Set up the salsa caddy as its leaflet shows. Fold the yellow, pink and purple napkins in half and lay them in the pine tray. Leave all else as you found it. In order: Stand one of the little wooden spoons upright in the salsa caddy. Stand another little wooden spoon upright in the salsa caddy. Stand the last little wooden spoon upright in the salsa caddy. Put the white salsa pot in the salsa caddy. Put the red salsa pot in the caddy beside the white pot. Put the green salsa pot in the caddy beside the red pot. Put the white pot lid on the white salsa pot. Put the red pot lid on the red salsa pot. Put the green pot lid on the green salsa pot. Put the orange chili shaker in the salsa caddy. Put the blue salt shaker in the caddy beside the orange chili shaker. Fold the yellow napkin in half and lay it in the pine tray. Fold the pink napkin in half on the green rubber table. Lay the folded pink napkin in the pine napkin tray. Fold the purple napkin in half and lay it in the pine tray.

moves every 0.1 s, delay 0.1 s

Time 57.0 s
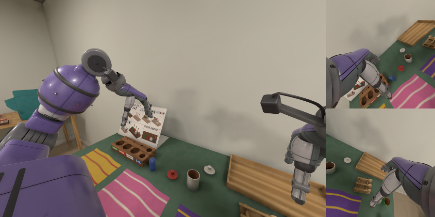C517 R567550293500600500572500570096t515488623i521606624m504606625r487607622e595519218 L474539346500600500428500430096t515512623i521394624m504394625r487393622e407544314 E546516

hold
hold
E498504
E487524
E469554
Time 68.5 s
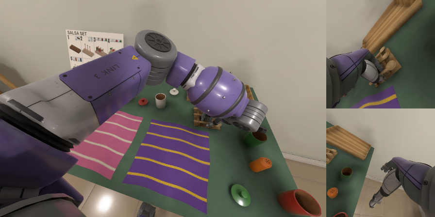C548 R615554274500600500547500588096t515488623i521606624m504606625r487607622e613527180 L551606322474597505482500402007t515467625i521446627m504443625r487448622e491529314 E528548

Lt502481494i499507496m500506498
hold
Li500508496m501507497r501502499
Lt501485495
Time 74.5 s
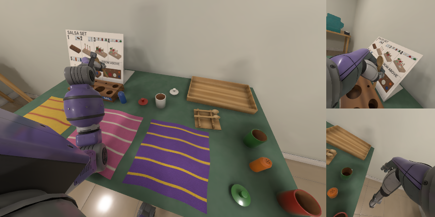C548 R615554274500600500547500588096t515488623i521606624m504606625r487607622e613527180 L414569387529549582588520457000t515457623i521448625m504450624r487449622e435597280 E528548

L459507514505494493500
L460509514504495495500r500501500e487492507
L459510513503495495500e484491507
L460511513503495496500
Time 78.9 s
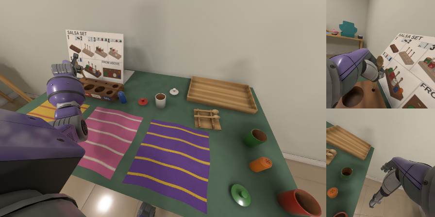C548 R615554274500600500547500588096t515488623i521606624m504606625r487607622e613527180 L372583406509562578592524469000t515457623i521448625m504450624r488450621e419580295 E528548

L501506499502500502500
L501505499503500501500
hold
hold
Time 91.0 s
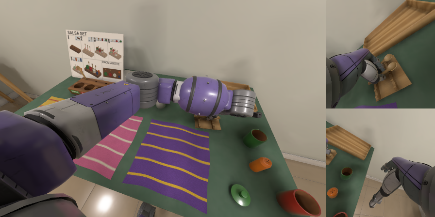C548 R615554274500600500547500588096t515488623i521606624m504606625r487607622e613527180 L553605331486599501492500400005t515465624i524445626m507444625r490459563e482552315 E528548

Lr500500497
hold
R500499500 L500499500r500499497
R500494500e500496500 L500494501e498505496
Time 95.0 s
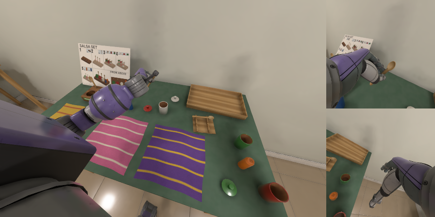C548 R619556281500600500547500588096t515488623i521606624m504606625r487607622e616536190 L478587383543568560560528425005t516465624i524445626m507445625r490457556e415581294 E528548

L456506509507493491500
L455506509506493490500
L454505510506492490500e485500480
L455506510507492490500e489502481
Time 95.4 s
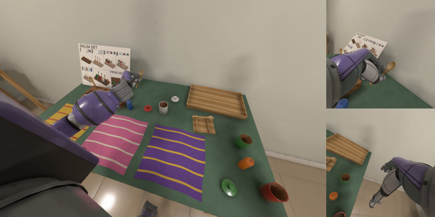C548 R619557281500600500547500588096t515488623i521606624m504606625r487607622e616536190 L459589387545556570571525434005t516465624i524445626m507445625r490457556e405580284 E528548

L456506510507493490500e493505481
L457506509507493490500e498508483
L456505509507492491500
L455506509506492490500
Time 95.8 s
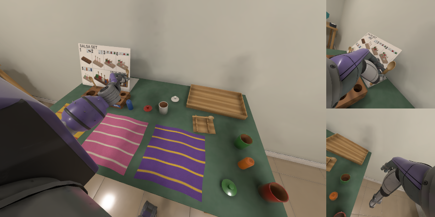C548 R619557281500600500547500588096t515488623i521606624m504606625r487607622e616536190 L440590392544541580581520445005t516465624i524445626m507445625r490457556e401581276 E528548

L456505510506492490500
L456506510507492490500e509511493
L457507510507493491500
L457509511506493491500e519515500
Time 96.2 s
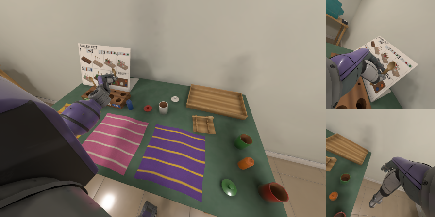C548 R619557281500600500547500588096t515488623i521606624m504606625r487607622e616536190 L418593397540525588589511457005t516465624i524445626m507445625r490457556e405587272 E528548

L457512512505494492500e522515505
L460514513504496495500
L459515514503496496500
R500500500 L462516513502496496500
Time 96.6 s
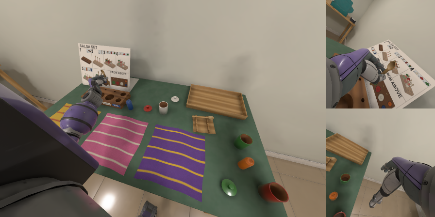C548 R619557281500600500547500588096t515488623i521606624m504606625r487607622e616536190 L399598403536516592593505463005t516465624i524445626m507445625r490457556e413591276 E528548

L476518508
L489518504501499499500i498507497m499505498
L497510501
L500504500500499500500
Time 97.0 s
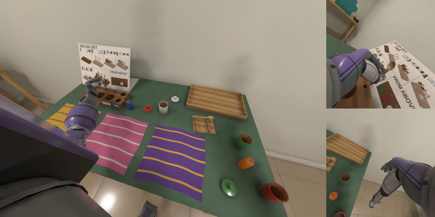C548 R619557281500600500547500588096t515488623i521606624m504606625r487607622e616536190 L393605405534513593594503465005t516465624i524445625m506445626r490457556e420592281 E528548

hold
hold
hold
L500500500498500500500
L499500500497500500500
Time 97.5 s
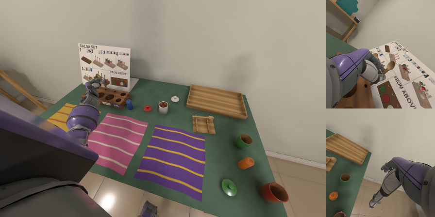C548 R619557281500600500547500588096t515488623i521606624m504606625r487607622e616536190 L393605405534514593594503466005t516465624i524445625m506445626r490457556e420592281 E528548

L498500500495500500500
L499501499494500500500
L499501499493500501500
L499502499493500501500
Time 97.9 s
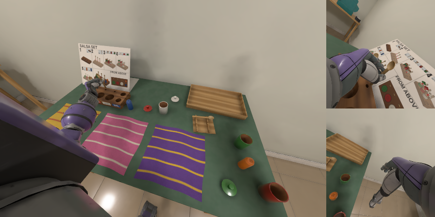C548 R619557281500600500547500588096t515488623i521606624m504606625r487607622e616536190 L392606405533521592594501466005t516465624i524445625m506445626r490457556e411587280 E528548

L499501499495500500500
L499502499496500500500
hold
hold
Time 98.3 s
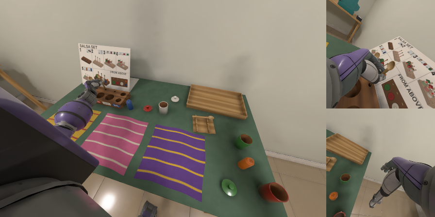C548 R619557281500600500547500588096t515488623i521606624m504606625r487607622e616536190 L392606404533527590594499466005t516465624i524445625m506445626r490457556e407584279 E528548

hold
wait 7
L500502500
L500503500t500488497
L500504500
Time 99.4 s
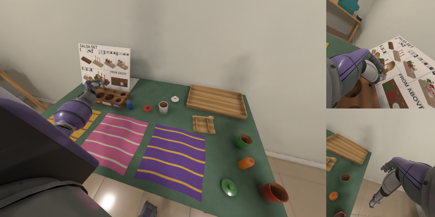C548 R619557281500600500547500588096t515488623i521606624m504606625r487607622e616536190 L392607404533528590594499466005t516465624i524445625m506445626r490457556e407584280 E528548

L500504499
L500505499
L500505500
L500505500
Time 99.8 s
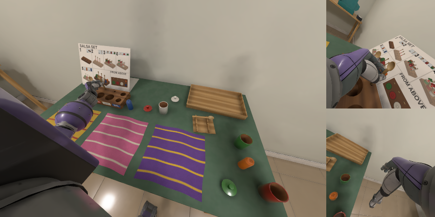C548 R619557281500600500547500588096t515488623i521606624m504606625r487607622e616536190 L392609404533528590594499466005t515465625i524445625m506445626r490457556e408585280 E528548

L500504500
L500504500
L500504500
L500504500
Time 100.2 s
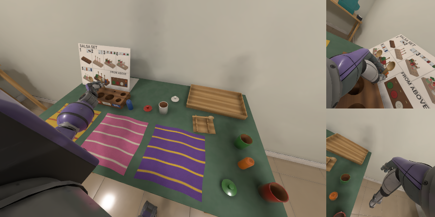C548 R619557281500600500547500588096t515488623i521606624m504606625r487607622e616536190 L392611404533528590594499466005t515465625i524445625m506445626r490457556e410586280 E528548

L500504500
L500504500
L500504500
L500504500
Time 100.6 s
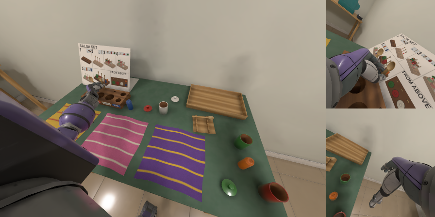C548 R619557281500600500547500588096t515488623i521606624m504606625r487607622e616536190 L392612404533528590594499466005t515465625i524445625m506445626r490457556e411587280 E528548

L500504500
L500504500
L500504500
L500503500
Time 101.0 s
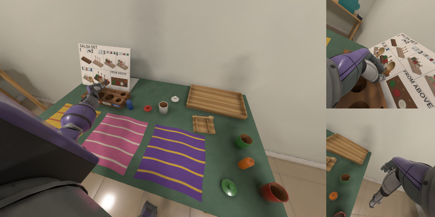C548 R619557281500600500547500588096t515488623i521606624m504606625r487607622e616536190 L392614404533528590594499466005t515465625i524445625m506445626r490457556e412588281 E528548

hold
hold
Lt501490496i499505498m500504498
Lt500496499i500502500m500501500
Lt500501500i500499500m500499500
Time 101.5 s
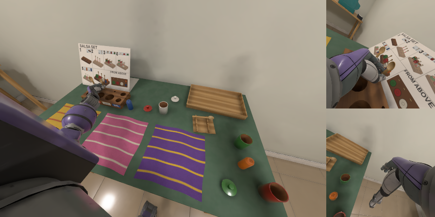C548 R619557281500600500547500588096t515488623i521606624m504606625r487607622e616536190 L392615404533528590594499466005t515465624i524445625m506445626r490457556e413588281 E528548

Lt500501500i500499500m500499500
Lt500502500i500498500m500498500
Lt500502500i500498500m500498500
Lt500504500i500495500m500494500r500501501
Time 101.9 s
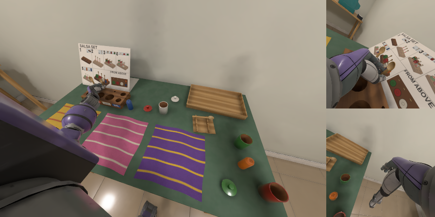C548 R619557281500600500547500588096t515488623i521606624m504606625r487607622e616536190 L392615404533528590594499466009t515467625i524443626m506443626r490457556e413588281 E528548

Lt500505500i500492500m500492500r500502505
Lr500501505
Lt500502500r500501505
Lr500501505
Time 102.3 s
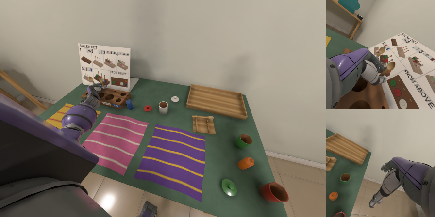C548 R619557281500600500547500588096t515488623i521606624m504606625r487607622e616536190 L392615404533528590594499466022t515472625i524435626m506435626r490458560e413588281 E528548

Lr500501505
hold
hold
Lm500500499
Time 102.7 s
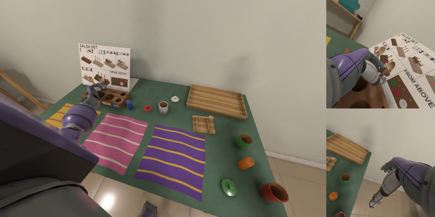C548 R619557281500600500547500588096t515488623i521606624m504606625r487607622e616536190 L392615404533528590594499466023t515473625i524435626m506434626r490459566e413588281 E528548

Lt500499500e504502500
Le506504500
Le507504500
L499498496
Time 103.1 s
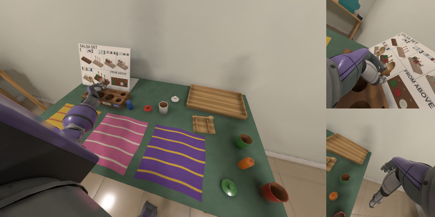C548 R619557281500600500547500588096t515488623i521606624m504606625r487607622e616536190 L392615404533528590594499466022t515472625i524435626m506434625r490459566e414589281 E528548

L495493487e492503485
L494487478499501501500e482501473
L498479470499502502500e473496464
L508472471498504505500e469488465
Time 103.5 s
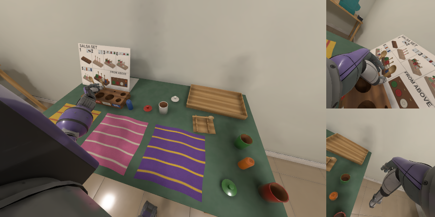C548 R619557281500600500547500588096t515488623i521606624m504606625r487607622e616536190 L390610397534529590594499465022t515472625i524435626m506434625r490459566e411590275 E528548

L525471482496507508500e471482478
L537470492494509509500e473478491
L543471495493510510500e475475500
L543472496493510510500e478473505
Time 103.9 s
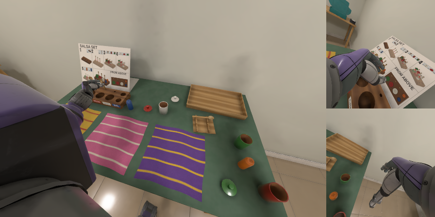C548 R619557281500600500547500588096t515488623i521606624m504606625r487607622e615536190 L402598390538539584589507456022t515472625i524435626m506434625r490459566e399583264 E528548

L542471496494510510500e480470510
L542472495494510511500
L544475495493510511500
L546478496493511511500e489468523
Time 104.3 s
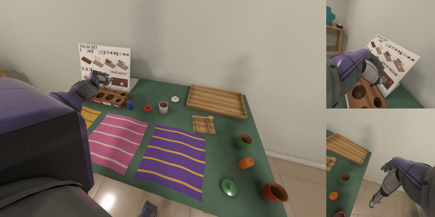C548 R619557281500600500547500588096t515488623i521606624m504606625r487607622e616536190 L420587387542553574580516443022t515472625i524435626m506434625r490459566e391572268 E528548

L548482497493512511500e493467528
L550490496493511512500e499471531
L551497496493511512500e506477533
L549501497492511511500e512486532
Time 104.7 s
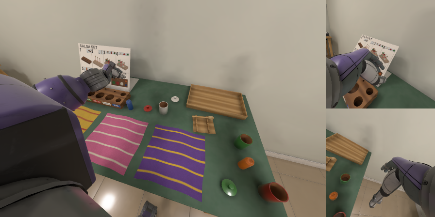C548 R619557281500600500547500588096t515488623i521606624m504606625r487607622e616536190 L444582385542569559565522427022t515472625i524435626m506434625r490459566e389557283 E528548

L549503497492511512500
L550504497492511512500
L551504497493511511500
L552504497493512511500
